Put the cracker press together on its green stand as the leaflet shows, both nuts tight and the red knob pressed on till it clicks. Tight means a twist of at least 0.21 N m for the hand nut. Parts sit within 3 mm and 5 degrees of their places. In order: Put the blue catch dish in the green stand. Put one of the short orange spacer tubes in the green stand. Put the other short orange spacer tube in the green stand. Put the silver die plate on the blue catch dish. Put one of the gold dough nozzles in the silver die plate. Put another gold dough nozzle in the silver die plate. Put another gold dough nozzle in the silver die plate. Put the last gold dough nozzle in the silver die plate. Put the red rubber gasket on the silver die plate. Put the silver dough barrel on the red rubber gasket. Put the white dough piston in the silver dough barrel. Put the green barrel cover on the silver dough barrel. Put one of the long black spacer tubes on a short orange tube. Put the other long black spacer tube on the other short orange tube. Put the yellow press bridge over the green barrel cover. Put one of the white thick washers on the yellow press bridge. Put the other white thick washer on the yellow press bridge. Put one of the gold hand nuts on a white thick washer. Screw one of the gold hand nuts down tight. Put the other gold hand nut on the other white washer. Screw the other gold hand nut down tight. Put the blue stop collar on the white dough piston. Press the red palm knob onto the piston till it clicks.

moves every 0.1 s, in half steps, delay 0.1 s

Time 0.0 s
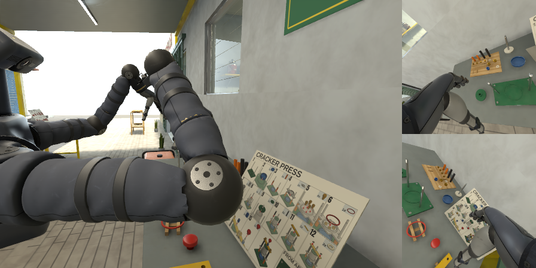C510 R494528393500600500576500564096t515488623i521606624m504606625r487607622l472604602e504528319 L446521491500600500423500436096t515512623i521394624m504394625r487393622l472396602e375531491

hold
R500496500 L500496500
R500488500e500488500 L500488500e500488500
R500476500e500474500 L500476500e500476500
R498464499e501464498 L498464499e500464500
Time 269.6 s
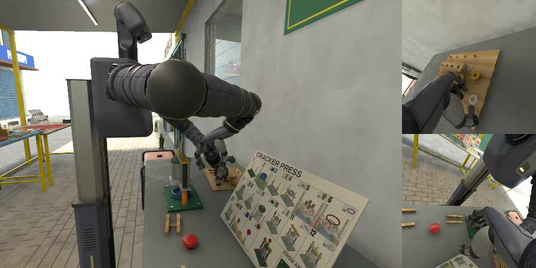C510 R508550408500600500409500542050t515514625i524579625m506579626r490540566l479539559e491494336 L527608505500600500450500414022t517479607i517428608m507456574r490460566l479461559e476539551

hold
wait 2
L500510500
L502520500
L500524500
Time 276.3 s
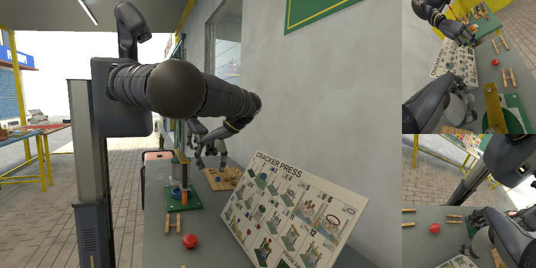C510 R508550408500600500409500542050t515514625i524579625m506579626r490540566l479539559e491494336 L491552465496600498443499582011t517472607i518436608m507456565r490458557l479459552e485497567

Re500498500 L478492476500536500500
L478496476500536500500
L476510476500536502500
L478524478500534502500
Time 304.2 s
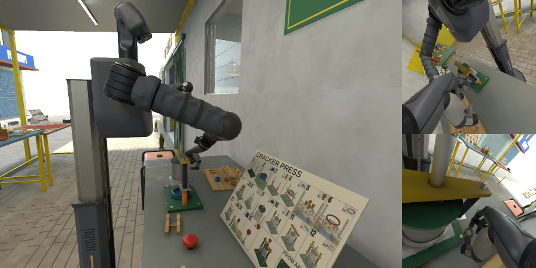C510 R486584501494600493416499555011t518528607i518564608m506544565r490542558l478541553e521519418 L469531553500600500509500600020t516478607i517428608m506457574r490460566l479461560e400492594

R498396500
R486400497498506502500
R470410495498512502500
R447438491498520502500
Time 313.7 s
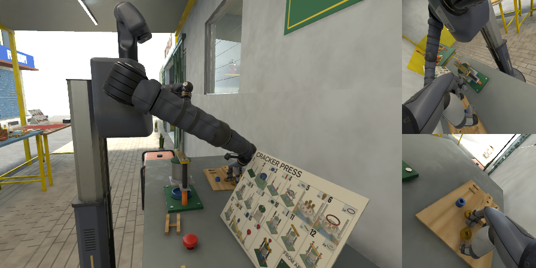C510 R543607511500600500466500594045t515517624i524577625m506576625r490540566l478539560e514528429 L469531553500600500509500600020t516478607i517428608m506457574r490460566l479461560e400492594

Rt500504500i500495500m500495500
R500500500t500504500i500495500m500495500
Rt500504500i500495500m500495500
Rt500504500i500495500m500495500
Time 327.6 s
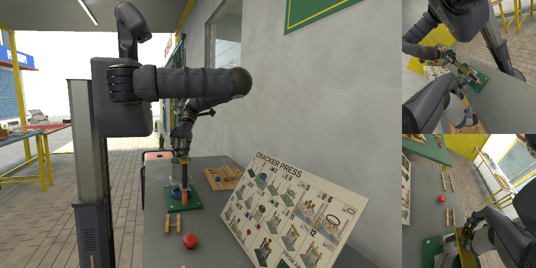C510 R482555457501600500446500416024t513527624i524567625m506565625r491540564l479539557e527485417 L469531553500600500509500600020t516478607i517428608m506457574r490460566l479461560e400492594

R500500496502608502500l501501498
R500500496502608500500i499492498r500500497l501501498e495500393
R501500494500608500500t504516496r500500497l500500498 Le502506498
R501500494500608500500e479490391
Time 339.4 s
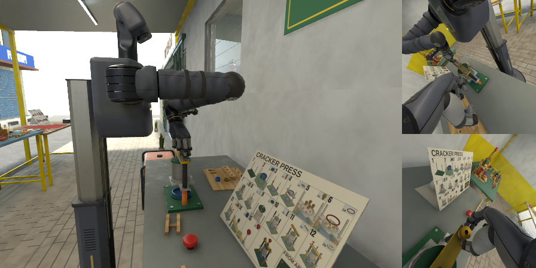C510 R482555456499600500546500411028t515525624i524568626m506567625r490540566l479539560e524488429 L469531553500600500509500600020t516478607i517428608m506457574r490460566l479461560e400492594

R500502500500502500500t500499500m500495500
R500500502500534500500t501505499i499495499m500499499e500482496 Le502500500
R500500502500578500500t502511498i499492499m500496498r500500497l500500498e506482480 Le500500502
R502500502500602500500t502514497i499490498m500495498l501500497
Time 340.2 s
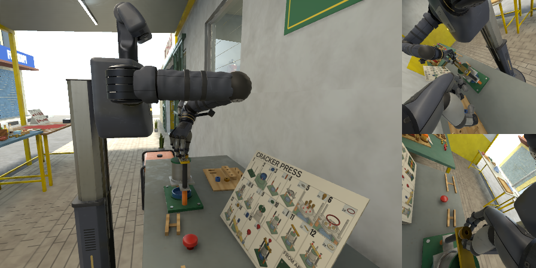C510 R482555457500600500461500408023t513527624i524566625m507564625r490540563l479539556e527489417 L469531553500600500509500600020t516478607i517428608m506457574r490460566l479461560e400492594

R502500498502608500500r500500497l500500498
R502500498500608500500
R502500496500608502500e489496392
R502500496502608500500m500495498r500501498l500501498
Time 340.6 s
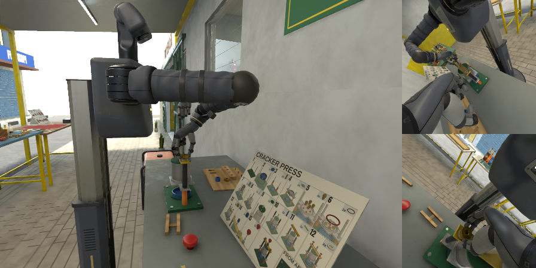C510 R482555457501600500403500476023t513527624i523566625m506563625r490540559l479540554e528491397 L469531553500600500509500600020t516478607i517428608m506457574r490460566l479461560e400492594

R501500494502608500500
R501500494502608500500
R501500494500604500500r499501499l500501499
R499500494502576502500
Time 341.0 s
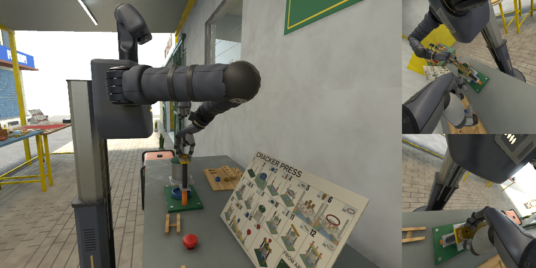C510 R483555457501600500416501554023t513527624i523566626m506564625r490541557l478541552e522488375 L469531553500600500509500600020t516478607i517428608m506457574r490460566l479461560e400493594

R496500496502534502500
Rt506515496i499490497r500502499
hold
hold
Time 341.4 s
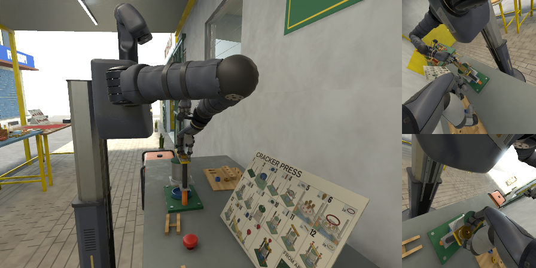C510 R483555457500600500432500573023t513527624i523566625m506564625r490542556l478542551e519486367 L470531553500600500509500600020t516478607i517428608m506457574r490460566l479461560e400493594

R494498495t502507498i499496499m500497499r500499500
Rt499500500i500501500m500501500
R496498496t500499500i500502500m500502500
Rt500497500i500503500m500503500
R496498498500472498500t501496500i500504500m500504500e508512517
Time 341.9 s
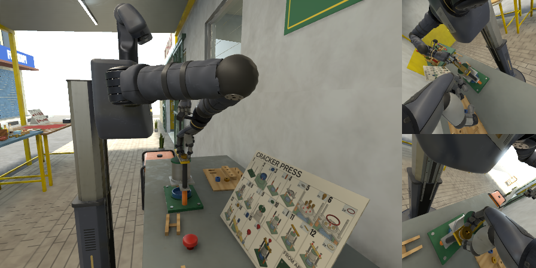C510 R483555457500600500432500573027t512525624i524568626m506566625r490542556l478542551e519486367 L470531553500600500509500600020t516478607i517428608m506457574r490460566l479461560e400493594

R498500498500428498500t501492500i500507500m500509500r500499502l500499502
R500502500500400500500t502494500m500510500r500499506l500499503
R500500504498392502500m501507500l501497504
R500498504498392500500m501502500l501498505
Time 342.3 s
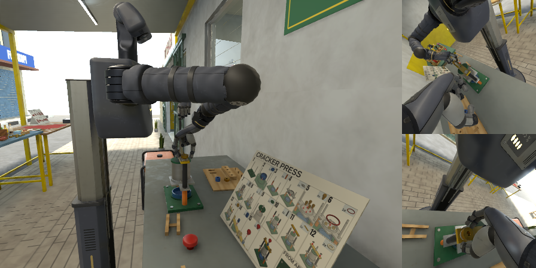C510 R482555456500600501403500525042t514519624i524575626m506575625r490541560l478541553e523490376 L469531552500600500509500600020t516478607i517428608m506457574r490460566l479461560e400493594

R498500502500392500500r500500502l500500503
R496500500500392500500t501500500r500500502l500500503
R498500498498392498500r500500502
R500500498498392498500r500500502
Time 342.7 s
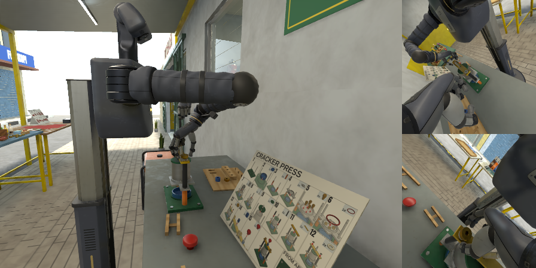C510 R482555457499600501416500446043t515518624i524576626m507576625r490541563l478539558e528491399 L469531553500600500509500600020t516478607i517428608m506457574r490460566l479461560e400493594

R500500500500392498500i500499500r500500502l501500502
R498500500500394498500t500504500i500495500m500495500
R498500500498394498500e486458581
R498500498498392498500t500504500i500494500e485450571
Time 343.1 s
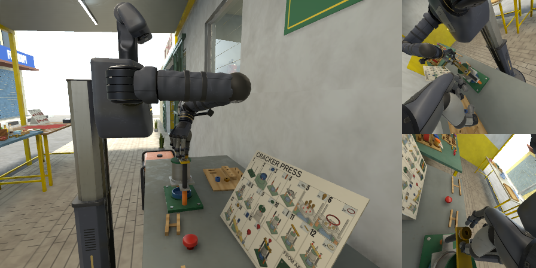C510 R482555457499600501482500402039t515520624i524573626m507574625r490541566l479539560e527489419 L469531553500600500509500600020t516478607i517428608m506457574r490460566l479461560e400493594

R500500496498392500500t500504500i500494500m500495500e487500547
R500500498500422500500i500494500e496536518
R500502500500468500500t500503500i500499499m500496500
R502502500500494500500t500503500i500499499m500495500
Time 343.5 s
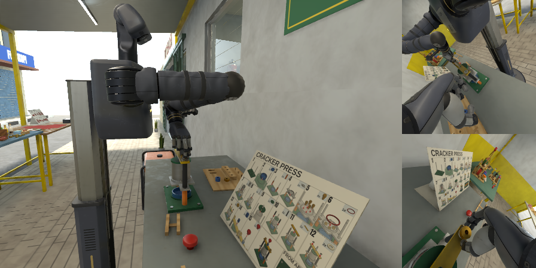C510 R482555456500600500544500410030t515523624i524569626m507569625r490541566l479539560e524487429 L469531553500600500509500600020t516478607i517428608m506457574r490460566l479461560e400493594

R500502500t500504500
R498502500500528500500t500499500i500501500m500495500e498474500
R498502500500574500500t500504499i500498500m500499499l500500499e501464486
R502500502500600498500t501510498i499494499m499497498r500500498l500500497
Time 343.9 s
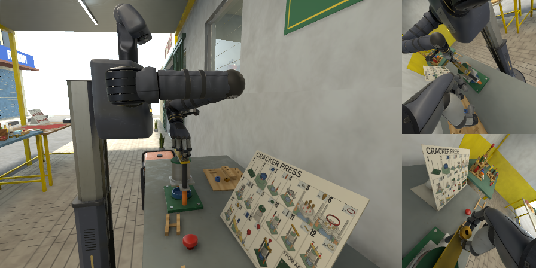C510 R482555456500600500532500405028t515524624i524569625m507564626r490541566l479539560e524486429 L469531553500600500509500600020t516478607i517428608m506457574r490460566l479461560e400493594

R504500502502608500500t502517496i499492498m499494497r500500497
R502500500502608500500
R502500498500608500500t503515496i499492498m500492497r500500497l501501497e515524415
R502500498500610502500r500500497
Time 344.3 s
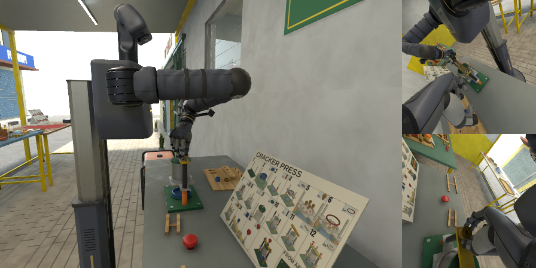C510 R482555457501600500454500411023t513527624i524567625m506564625r490540563l479539557e527486419 L469531553500600500509500600020t516478607i517428608m506457574r490460566l479461560e400494594

R502500498500610502500
R502500496500608500500r500500497l500500498
R502500496502608500500
R500500496502608500500
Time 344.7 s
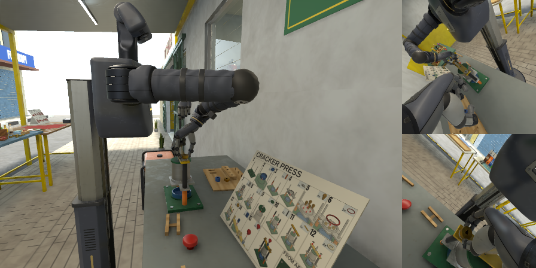C510 R482555457500600500403500474023t513527624i524566625m506564624r490540560l479540554e528489398 L469531553500600500509500600020t516478607i517428608m506457574r490460566l479461560e400492594

R501500494500608500500t505515496r500501498l500501498
R501500494500608500500
R499500494502606500500e463474410
R497498494502580500500i499492498r499501499l500501499
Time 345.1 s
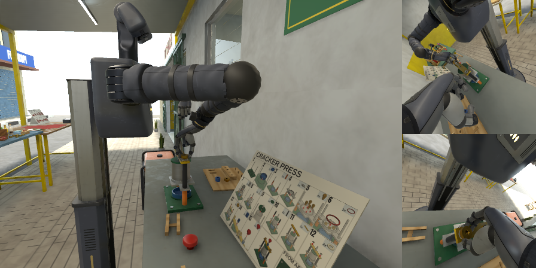C510 R483555457501600499410501544023t513527624i524566625m506564624r490541558l479541552e523488376 L469531553500600500509500600020t516478607i517428608m506457574r490460566l479461560e400492594

R497498494502538502500
hold
Rr500501499
hold
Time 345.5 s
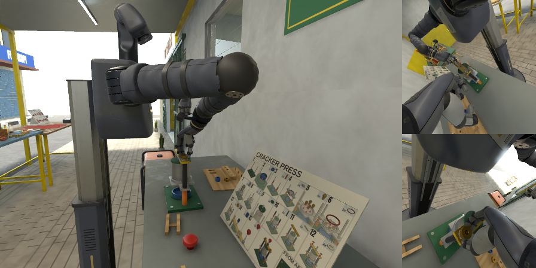C510 R483555457500600500432500573023t513527624i524566625m506564625r490542557l478542551e519485367 L470531553500600500509500600020t516478607i517428608m506457574r490460566l479461560e400493594

Rt502508498i499496499m500496499
R494498495t499500500i499500500m500499500r500499500
Rt500498500i500502500m500502500
R496498496t501497500i500503500m500503500
R498498496498476500500t501497500i501504500m500504500
R498500498500434498500t501493500i500507500m500509500r500499502l500499501
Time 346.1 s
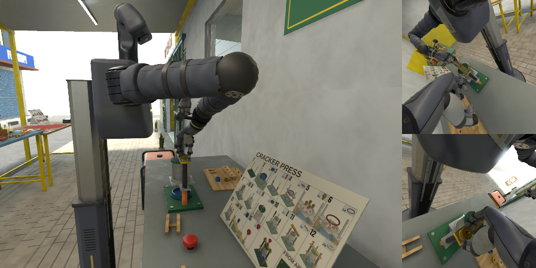C510 R483555457500600500432500573028t513525624i524568625m506567625r490541556l478542551e519485367 L469531553500600500509500600020t516478607i517428608m506457574r490460566l479461560e400493594

R500500502500406500500t501494500m500509499r500499504l501497503
R500500504500396500500m500507500l501498505
R500500504500392500500m500502500r500500506l500499503
R498500502498392500500r500500505l500500502
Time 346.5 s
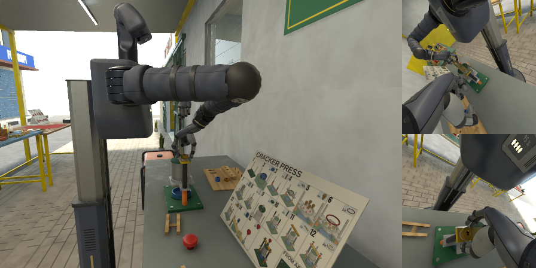C510 R483555457500600501402500519042t514519624i524575625m506576625r490540560l479539554e525488381 L470531553500600500509500600020t516478607i517428608m506457574r490460566l479461560e400493594

R496500500498392500500r500500504l500500502
R498500500498392500500
R500500500500394498500r500500502
R500500500500394498500l500500502
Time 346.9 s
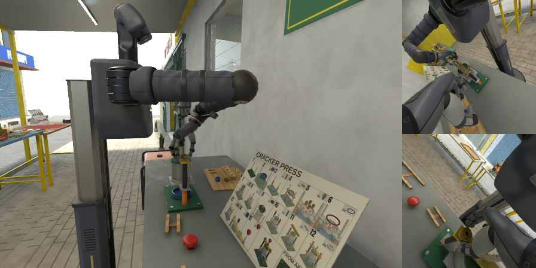C510 R482555457499600500419499441043t514518624i524575625m506576625r490540565l478539557e528489404 L469531553500600500509500600020t516478607i517428608m506457574r490460566l479461560e400493594

R498500498498392498500t501504500i500496500m500496500l501500502e491482586
R498500498500392498500
R498500498500392498500i500496500m500496500e485466567
R500500498498394498500t500503500i500496500m500496500l500500501e489488551
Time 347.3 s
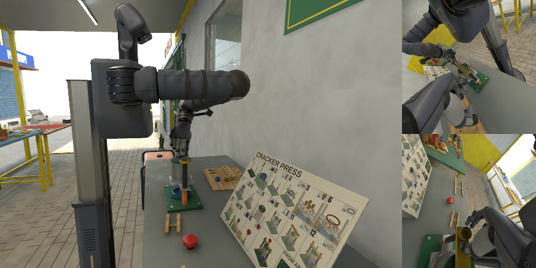C510 R482555457499600500478500402040t515519624i524574625m506574625r490540566l479539559e526487422 L470531553500600500509500600020t516478607i517428608m506457574r490460566l479461560e400493594

R500500498498414500500t500503500i500496500m500496500e493528527
R500502500500458500500i500496500m500496500
Rt500503500i500501500m500496500
Rt500503500i500501500m500496500
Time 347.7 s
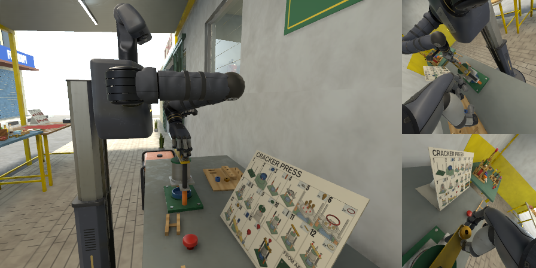C510 R482555456500600500546500411030t515524624i524569625m506569625r490540566l479539560e524488429 L469531553500600500509500600020t516478607i517428608m506457574r490460566l479461560e400493594

R500500500500520500500t500499500m500496500e498486500
R498500500500562500500m500496500e501454490
R500500500500596500500t500500501m501500500e505462472
R502500502500608500500t501507499i500497499m500498499r500500499l500500499
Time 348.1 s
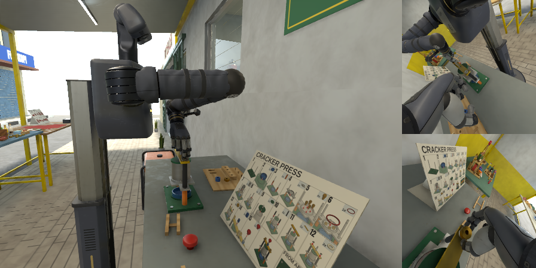C510 R482555456500600500527500404029t515524624i524570625m506565625r490540566l479539560e524483429 L469531553500600500509500600020t516478607i517428608m506457574r490460566l479461560e400493594

R502500502502610500500t501514497i499494499m500495498r500500497l500500497e517524429
R502500500502608500500t502517495i499492498m499492497l501500497
R502500498500608502500r500500497
R502500496500608502500t503515496i499493498m500492497r500500497l501501498
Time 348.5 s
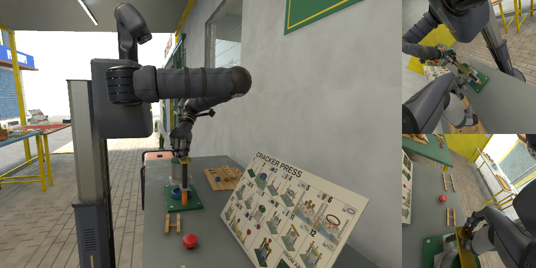C510 R482555457501600500457501410024t514527624i524568625m506564625r490540565l478539558e527485415 L469531553500600500509500600020t516478607i517428608m506457574r490460566l479461560e400493594

R502500496502608500500i499493499l501500498
R500500496502608500500r500500497l500500498
R501500494500608500500r500500497l500500498
R501500494500610500500
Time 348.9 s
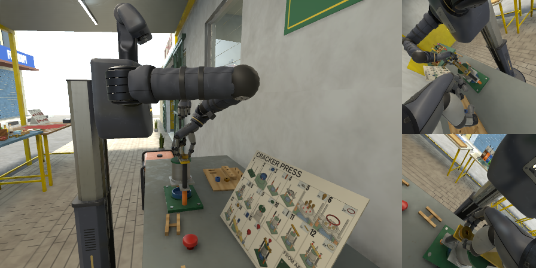C510 R482555458501600500402501479023t513527624i523566625m507564625r490540561l479540555e527487394 L469531553500600500509500600020t516478607i517428608m506457574r490460566l479461560e400493594

R501500494502608500500t505516496r500501497l500501498
R501500494502602500500
R499500494502586502500e470468437
R497500494502548502500t505515496m499492497r500501499l500501498
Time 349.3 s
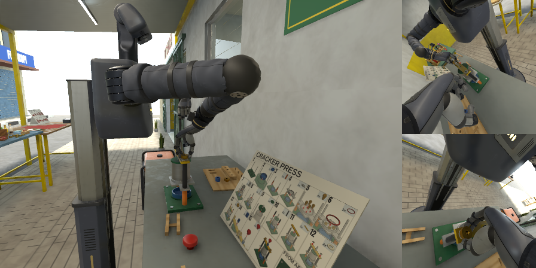C510 R483555457501600500413501548023t513527624i523566625m507564625r490541558l479540553e521484373 L469531553500600500509500600020t516478607i517428608m506457574r490460566l479461560e400493594

R496500496500516500500
hold
Rt506515496r499501499
Rt503510498i500495499m500495498
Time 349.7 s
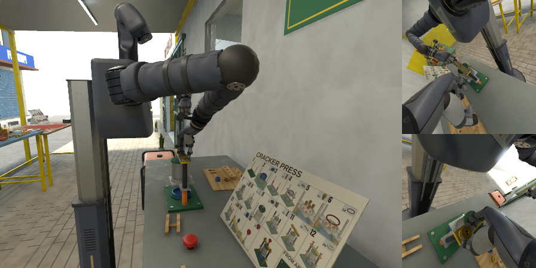C510 R483555457500600500432500573023t514527624i523567625m506564625r490542557l478541551e519481369 L470531553500600500509500600020t516478607i517428608m506457574r490460566l479461560e400493594

Rt500502500i500499500m500499500r500500501
R496498496t499499500i500501500m500501500r501499501
Rt500498500i500503500m500503500
R496500496500486500500t500497500i500504500m500504500e502518500
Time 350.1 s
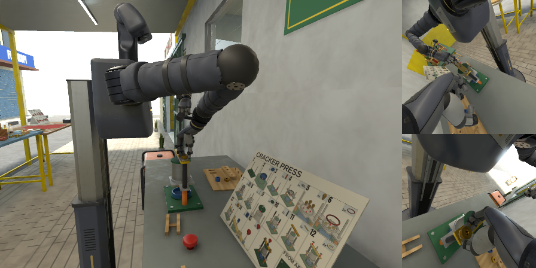C510 R483555457500600500432500573026t513526624i523568626m506565625r491541557l478542551e519481369 L469531553500600500509500600020t516478607i517428608m506457574r490460566l479461560e400493594

R498500498500446500500t501495500i500505500m500507500r500500501l500499501
R498500500500408500500t501493500i500506500m500510500r499500503l501498503
R500500504500394500500m501509500r499499503l500498505
R500500504498392500500t501497500m501504500
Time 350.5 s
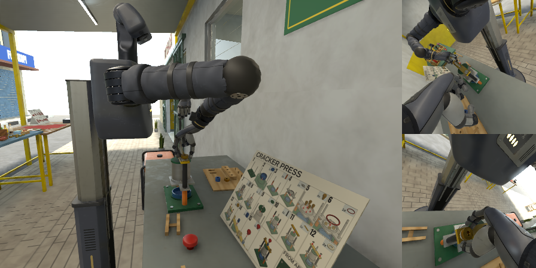C510 R482555456500600501406500533039t514520624i523574625m506574625r490541559l479540553e523485376 L469530552500600500509500600020t516478607i517428608m506457574r490460566l479461560e400493594

R498500502498392500500r500499505
R496500500498392500500l500500502
R496500500498392500500r500500504
R498500500500392500500r500500502l501500502
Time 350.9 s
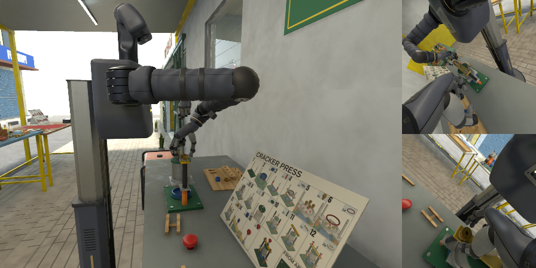C510 R482555457500600500407500463043t514518624i524576625m507577625r490540563l478539556e528488398 L469531553500600500509500600020t516478607i517428608m506457574r490460566l479461560e400493594

R500500500500394498500r500500502
R500500498498394498500t501505500i500495500m500495500l501500502
R500500498498392498500l500500502
R500500498500392498500i500495500m500495500e483472571
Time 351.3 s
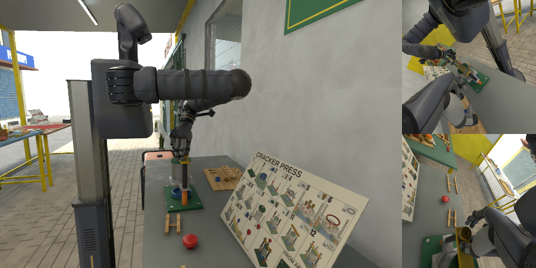C510 R482555457499600500474500403039t515520624i524573625m507574625r490540566l479539559e527487418 L469531553500600500509500600020t516478607i517428608m506457574r490460566l479461560e400493594

R498500498500394500500t500503500i500495500m500495500e487492553
R498500498500408500500t500503500i500495500m500495500e493526529
R500502498500448498500t500503500i500495500m500495500
R502504498500484498500t500503500i500499500m500495500
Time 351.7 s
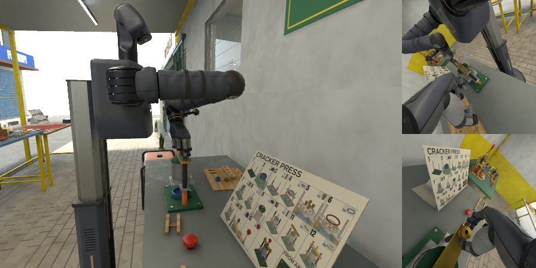C510 R482555456499600500544500410029t515524624i524569626m507568625r490540566l479539560e524486429 L469531553500600500509500600020t516478607i517428608m506457574r490460566l479461560e400493594

R500502500t500499500m500495500
R500500502500514500500i500501500m500497500
R500502502500556500500t501506499i500495499m500498499r500500499l500500499e501466492
R500502500500592500500t501512497i499492498m499495497r500500497l501500497e502448480
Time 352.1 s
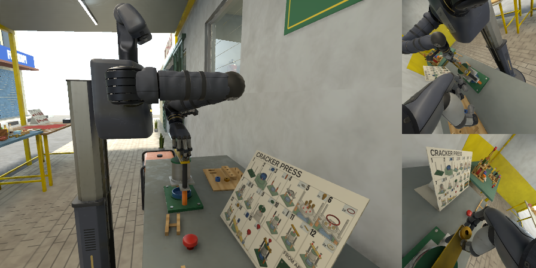C510 R482556456500600500538500408028t515524624i524568626m507565626r490540566l479539560e524487429 L469531553500600500509500600020t516478607i517428608m506457574r490460566l479461560e400493594

R500500502500606500500t501517496i499489497m499493496
R502498502502610500500t502516496m499493497r500500497e517516431
R502498500502610502500r500500497l501500498
R502500498502608502500t503514497r500500497l501500498
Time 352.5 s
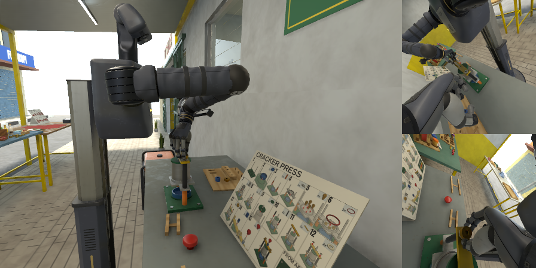C510 R482556457500600500460500408023t513527624i524566625m506564625r490540563l479539557e526483421 L469531553500600500509500600020t516478607i517428608m506457574r490460566l479461560e400493594

R502500498500608500500t504516496i498491498m500493498r500500497l500500498
R502500498500608500500t505516496r500500497l500500498
R502500498500606500500l500500498
R502500496502608500500r500501497l500501498
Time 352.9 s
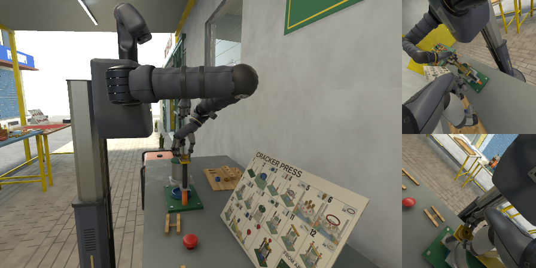C510 R482556457500600500406500466023t513527624i524566625m506563625r490540560l479539554e528486401 L469531553500600500509500600020t516478607i517428608m506457574r490460566l479461560e400493594

R503500494502608500500
R501500494500606500500
R501500494500602500500t505516496r499501499l500501499
R501500494502592500500e467468426
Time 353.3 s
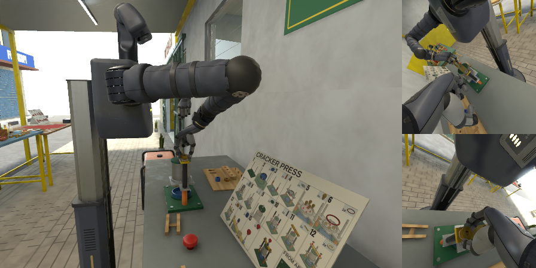C510 R483556457501600499411501545023t513527624i524566626m506563625r490540557l479540552e524485379 L469531553500600500509500600020t516478607i517428608m506457574r490460566l479461560e400493594

R499500494502558500500
Ri499490497r500501499l500501499
R496500496
hold
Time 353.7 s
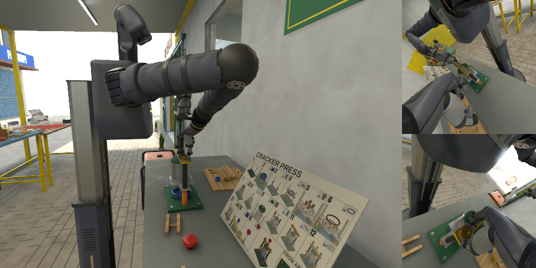C510 R483556457500600500432500573023t514527624i524566626m506564625r490541556l478542551e519480369 L469531553500600500509500600020t516478607i517428608m506457574r490460566l479461560e400494594

Rt504512497i498492498m500495498r500501500
R497498494t501504499i499497499m500498499r499500500
Rt500499500i500501500m500501500r500499500
R496498496t500498500i500502500m500502500r500499500
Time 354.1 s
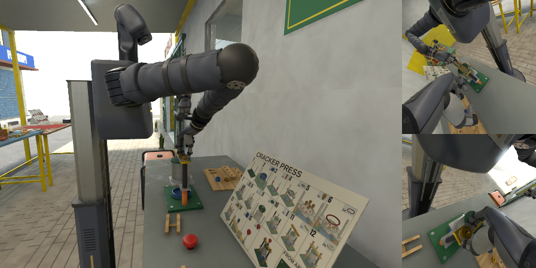C510 R483556457500600500432500573024t513527624i524567626m506564625r490542556l478542551e519480369 L469531553500600500509500600020t516478607i517428608m506457574r490460566l479461560e400494594

R496498496500492500500t500497500i500503500m500503500
R496500498500454500500t500496500i500504500m500504500e516522526
R498500500500414500500t501492500i500508500m500510500r500498503l500500503
R500500502500396500500t501494500m500511499r500499506l501498505
